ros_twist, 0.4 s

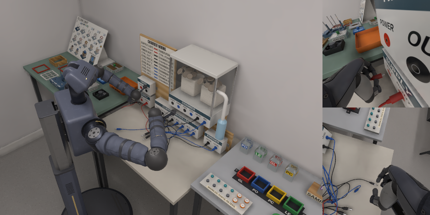R 414 -201 1030, 18 60 -78, 0 -79 -61, 9, tips 18 30 106, 18 64 108, 7 43 74, -10 40 66, -22 39 60. L 545 406 834, 39 11 -91, 27 -96 0, 0, tips 18 -36 105, 19 -57 107, 6 -45 63, -10 -43 56, -22 -42 51. Base. Camera -143 -1209 2133, 39 69 -61, 88 -48 1

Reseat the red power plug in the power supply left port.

right_twist: {linear: {x: 0.000, y: 0.000, z: 0.000}, angular: {x: 0.00, y: 0.00, z: 0.00}}
right_gripper: {position: 0.009}
right_thumb: {thumb_x: 0.000, thumb_y: 0.000, thumb_z: 0.000}
right_index: {index_x: 0.000, index_y: 0.000, index_z: 0.000}
right_middle: {middle_x: 0.000, middle_y: 0.000, middle_z: 0.000}
right_ring: {ring_x: 0.000, ring_y: 0.000, ring_z: 0.000}
right_little: {little_x: 0.000, little_y: 0.000, little_z: 0.000}
left_twist: {linear: {x: -0.004, y: -0.002, z: 0.010}, angular: {x: -0.01, y: -0.01, z: -0.01}}
left_gripper: {position: 0.000}
left_thumb: {thumb_x: 0.000, thumb_y: 0.000, thumb_z: 0.000}
left_index: {index_x: 0.000, index_y: 0.000, index_z: 0.000}
left_middle: {middle_x: 0.000, middle_y: 0.000, middle_z: 0.000}
left_ring: {ring_x: 0.000, ring_y: 0.000, ring_z: 0.000}
left_little: {little_x: 0.000, little_y: 0.000, little_z: 0.000}
cmd_vel: {linear: {x: 0.000, y: 0.000}, angular: {z: 0.000}}
